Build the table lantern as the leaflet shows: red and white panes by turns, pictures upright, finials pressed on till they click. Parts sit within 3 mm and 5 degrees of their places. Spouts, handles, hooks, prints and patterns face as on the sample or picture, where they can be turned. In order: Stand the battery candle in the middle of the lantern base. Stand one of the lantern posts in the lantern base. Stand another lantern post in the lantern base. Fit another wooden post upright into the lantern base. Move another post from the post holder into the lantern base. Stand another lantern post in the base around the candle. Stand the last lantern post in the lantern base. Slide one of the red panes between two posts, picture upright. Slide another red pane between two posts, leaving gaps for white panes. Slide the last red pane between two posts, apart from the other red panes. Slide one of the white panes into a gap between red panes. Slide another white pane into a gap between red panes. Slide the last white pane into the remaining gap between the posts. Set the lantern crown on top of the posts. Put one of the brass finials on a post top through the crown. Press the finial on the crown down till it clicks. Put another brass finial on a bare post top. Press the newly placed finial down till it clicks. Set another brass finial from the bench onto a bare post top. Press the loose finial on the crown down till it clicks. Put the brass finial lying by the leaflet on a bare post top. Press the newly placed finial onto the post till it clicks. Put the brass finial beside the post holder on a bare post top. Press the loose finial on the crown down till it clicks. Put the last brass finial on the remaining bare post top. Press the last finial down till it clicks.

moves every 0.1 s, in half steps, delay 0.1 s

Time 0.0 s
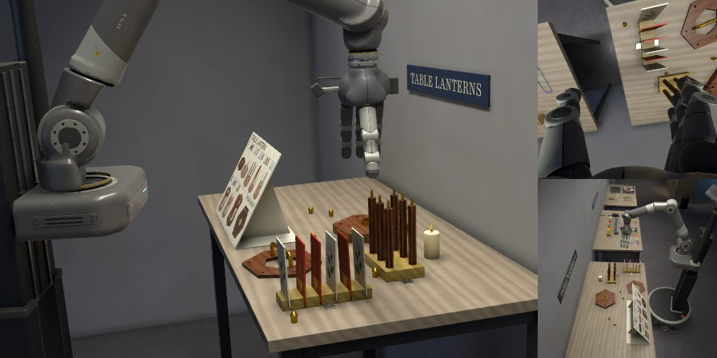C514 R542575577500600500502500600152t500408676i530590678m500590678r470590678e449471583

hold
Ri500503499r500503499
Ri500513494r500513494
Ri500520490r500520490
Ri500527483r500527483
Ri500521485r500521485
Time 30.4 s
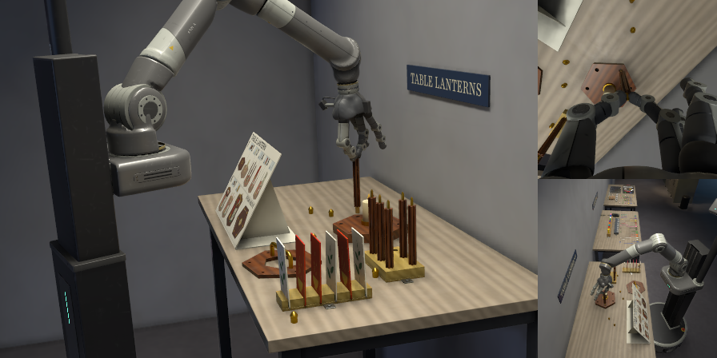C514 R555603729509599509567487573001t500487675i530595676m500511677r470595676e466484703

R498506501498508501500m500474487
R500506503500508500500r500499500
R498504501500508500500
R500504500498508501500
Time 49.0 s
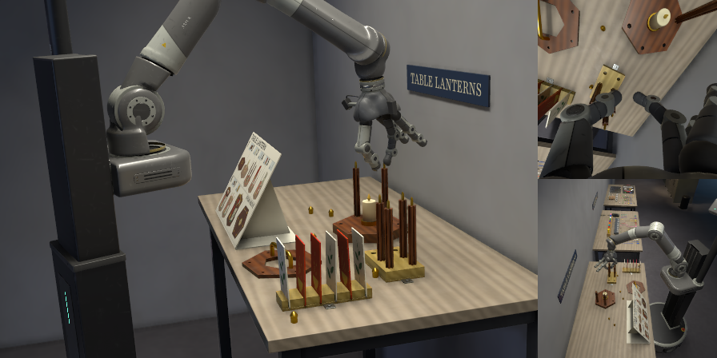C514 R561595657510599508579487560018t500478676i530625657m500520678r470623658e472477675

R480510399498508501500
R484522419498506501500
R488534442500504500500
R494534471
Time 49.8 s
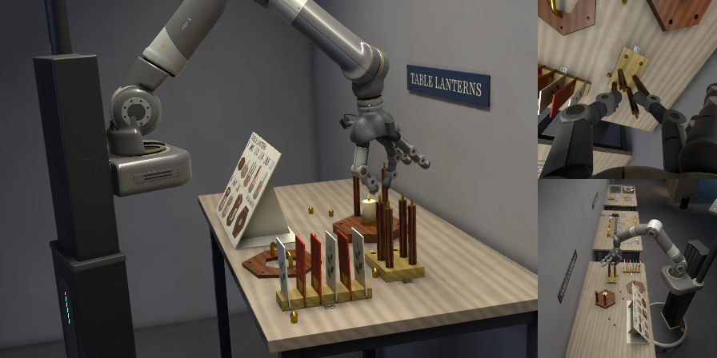C514 R558603637511599507582487556018t500478676i530625657m500520678r470623658e476479668

hold
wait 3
R499514498e510508505
R499530498500498500500
R499536498
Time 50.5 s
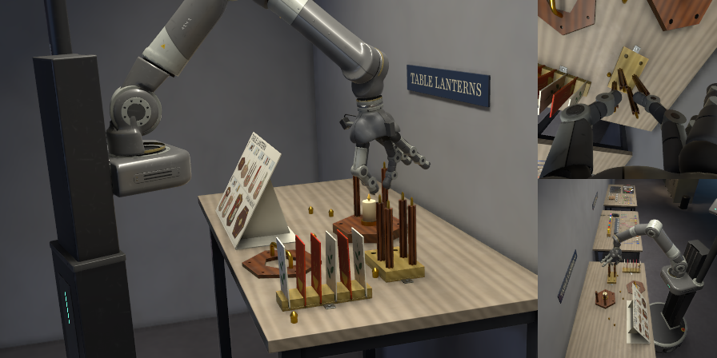C514 R557605637510599507582487556018t500478676i530625657m500520678r470623658e478481668

R500530497
R499516498
hold
hold
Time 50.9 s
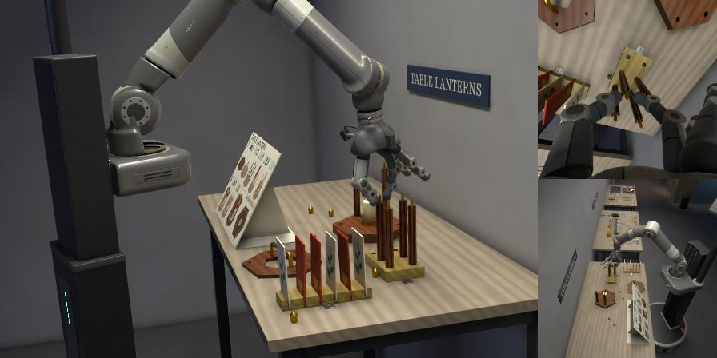C514 R557611637510599507582488556018t500478676i530625657m500520678r470623658e480482668

hold
Rt500504500m500495500
Rm500494500
Rt500505500m500494500
Rt500505500m500494499
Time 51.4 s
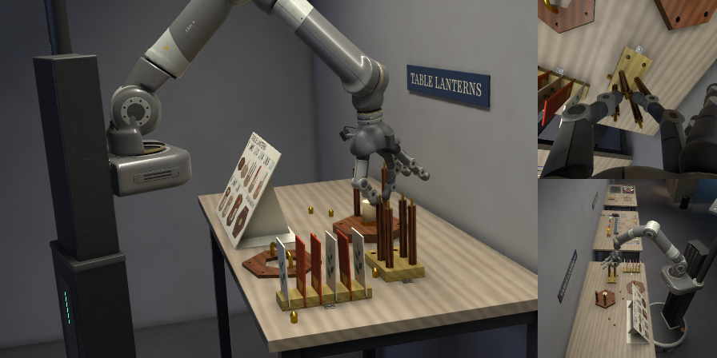C514 R557610637510599507582487556011t500481676i530625657m500516678r470623658e480482668

Rt500504500m500494499
Rt500505500m500495500
Rt500502499m500497499
Rt500507497i500495504m500488495r500499501
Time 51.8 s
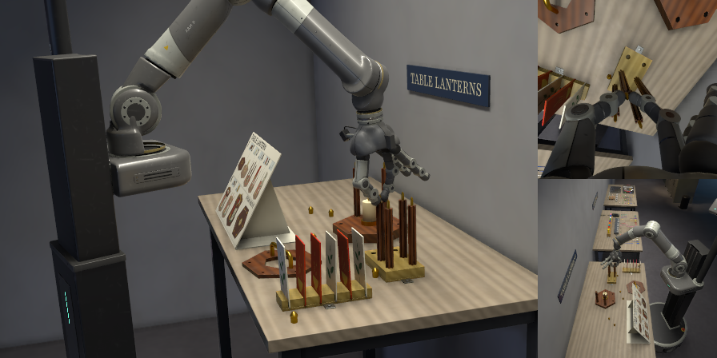C514 R557610637510599507582487556003t500485676i530625657m500512679r470623658e480482668

Rt500512494i500493506m500480489r500495504
Rt500514493i500492506m500478488r500491507
R500498500t500515494i500492506m500478489r500492506
R500488500t500514494i500492506r500492506
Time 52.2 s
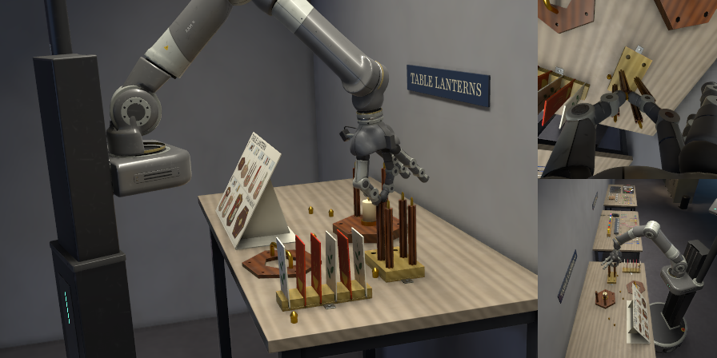C514 R557610637510599507582487556000t500486675i530617663m500510677r470617664e480482668

R501474502i500492505r500492505
R498456504i500492505r500492505
R496444514i500492505r500492505
R491448539500496500500i500492505r500492505
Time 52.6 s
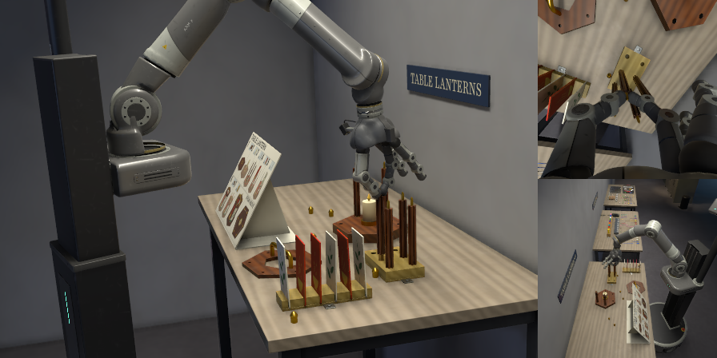C514 R557603638511599507582487556000t500486675i530607669m500510677r470607670e475478668

R485462568501494502500i500492505r500492504
R481478592498492501500i500492504r500495502
R479488602498492501500r500497501
R477492606500492500500r500496502e467486539
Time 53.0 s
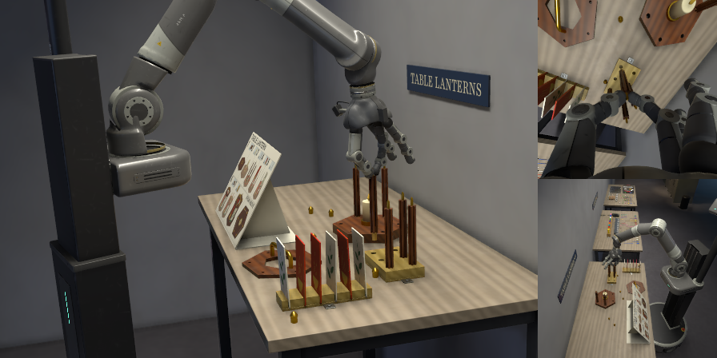C514 R554596654510599507579488560000t500486675i530597675m500510677r470598675e467473675

R476494610501490502500e467488539
R476496610501490502500
R477498609500490500500
R477496609500490500500
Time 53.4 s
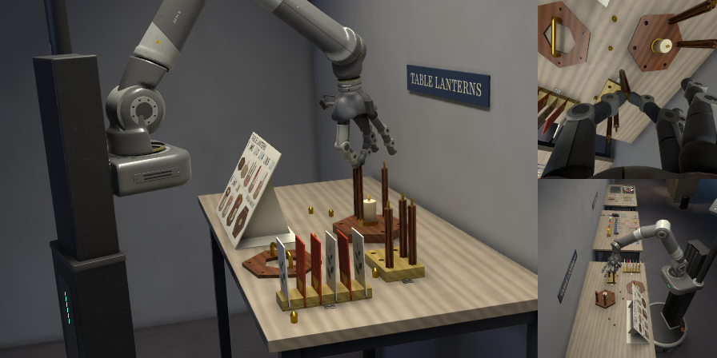C514 R548595678509599508574488566000t500486675i530596676m500510677r470595677e460471682

R476496610501490502500
R477500609501490502500
R479506605502492499500
R482522587502494499500
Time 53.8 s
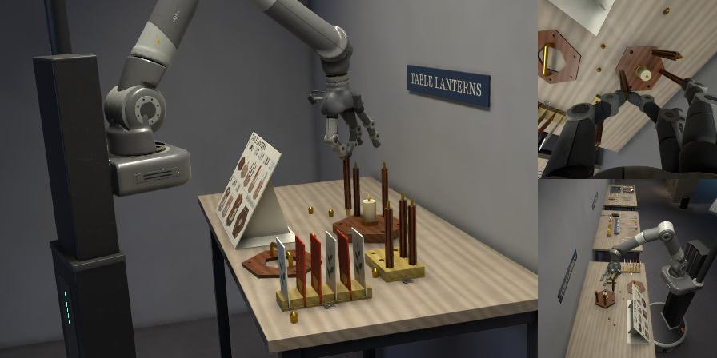C514 R543595702508599509569488571000t500486675i530596676m500510677r470595677e456471689

R485534563500494500500
R493536532e509516526
R499528508
R500514500
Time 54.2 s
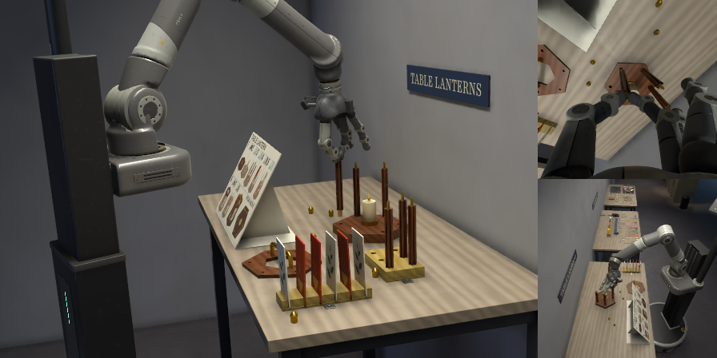C514 R541602713508599508567488573000t500486675i530596676m500510677r470595677e457474695

hold
hold
hold
hold
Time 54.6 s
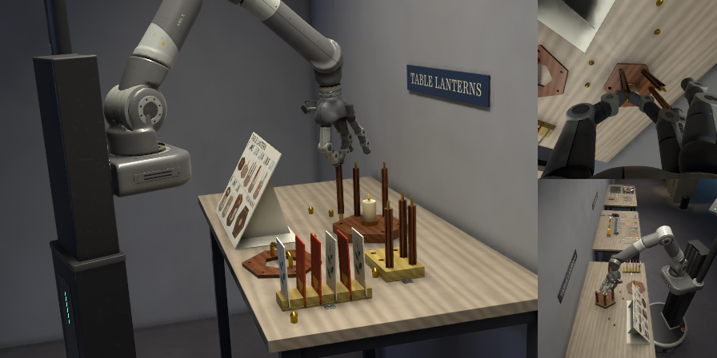C514 R541603714508599509567488573000t500486675i530596676m500510677r470595677e457474694

hold
R500502500500502500500t500517492i500499501m500475487
R500502500500506500500m500474486
R500502500500508500500
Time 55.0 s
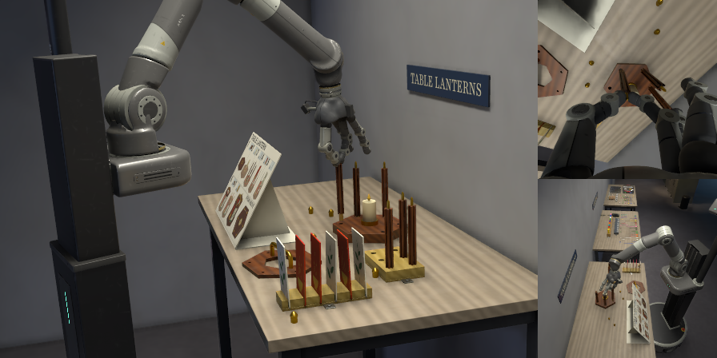C514 R541603714509599509568488572000t500486675i530596676m500510677r470595677e457474695

R500504500501508502500i500499500m500473486
R500504500501508502500
R501504502498508501500
R501502502498508501500
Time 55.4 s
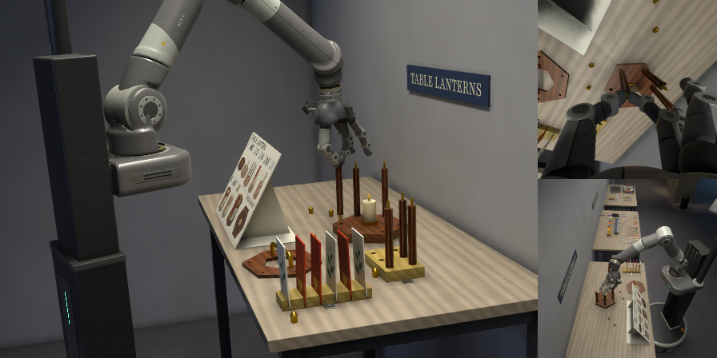C514 R541604714508599509572488568000t500486675i530594677m500510677r470595677e458475696

R500504500501508502500
R502506499501506502500
R502510499500504500500
R500514500
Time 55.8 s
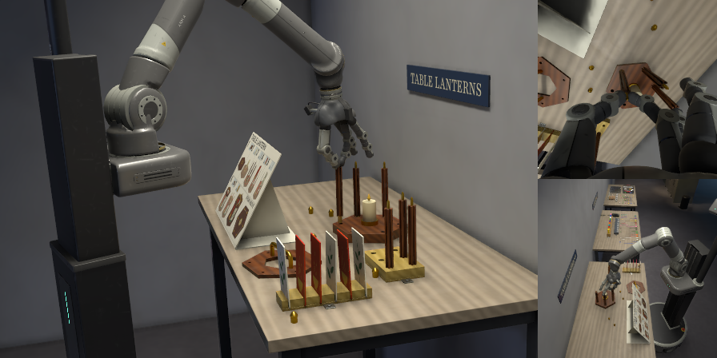C514 R541605714508599508576489564000t500486675i530594676m500510677r470595677e459476697

R497520500
R499528498
R499540498
R500546500
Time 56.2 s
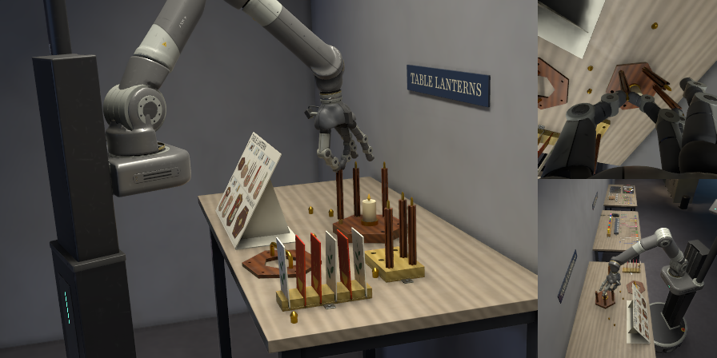C514 R542608714509599508576488564000t500487674i530594676m500510677r470595677e461477698

R497546500
R497528500
R494518500
R497508500
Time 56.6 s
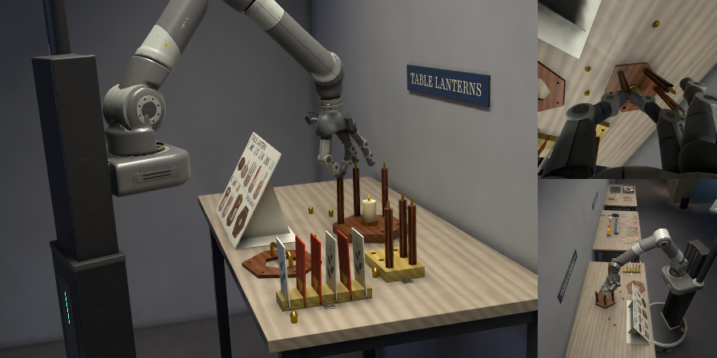C514 R542611714509599509576487564000t500488674i530594676m500511677r470595677e461478698

R497500500
R497498500
hold
hold
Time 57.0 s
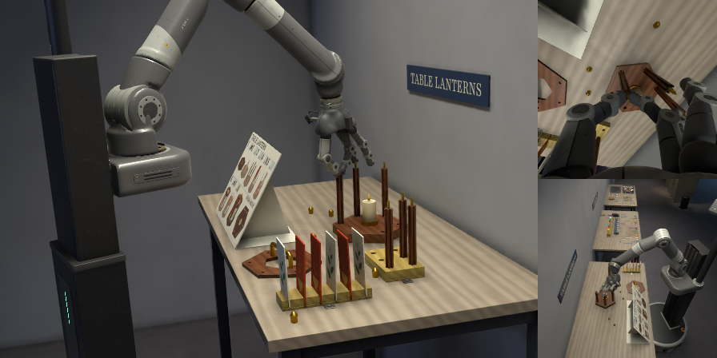C514 R541611714508599508576489564000t500487675i530594676m500510677r470595677e461478698

Rt500513495m500479490
Rt500504498m500493497
Rt500499500m500501500
Rt500498500m500502500
Rt500497500m500503500
Rt500496500m500503500
Rt500493500i500515492m500506500r500515492
Rt500495500i500517491r500520488
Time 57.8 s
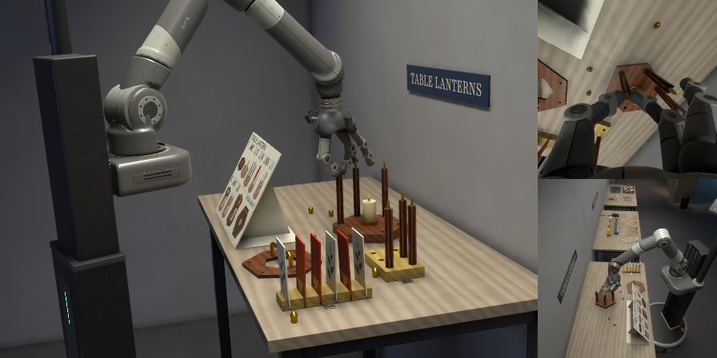C514 R541611714508599508576489564011t500482675i530598675m500516678r470598675e461478698

Ri500517490r500520487
Rt500499501i500516489r500516489
Ri500513490r500511492
R500488500i500509493r500507495
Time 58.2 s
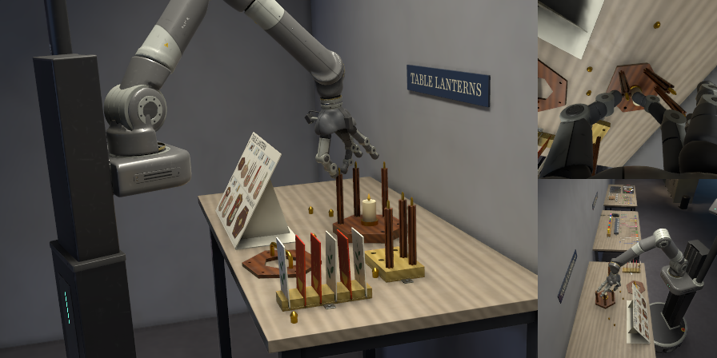C514 R541611714508599508576489564017t500478676i530621660m500519678r470622660e461478698

R502474499
R502458496i500503497r500501499
R505446488r500502498
R517450459
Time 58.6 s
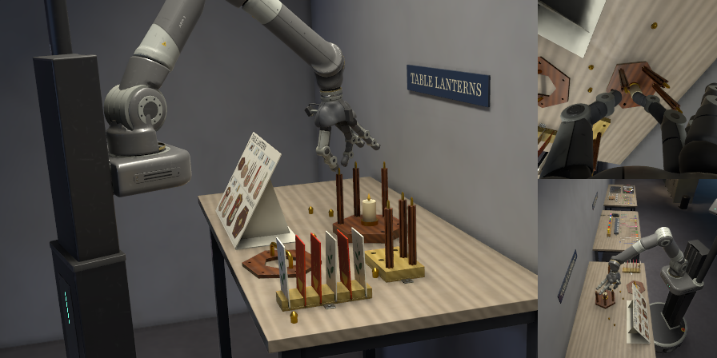C514 R542602712508599508576488564017t500478676i530624658m500519678r470623659e458475695

R528462428
R537480408500498500500e518498472
R541488400r500503497
R542494398500498500500
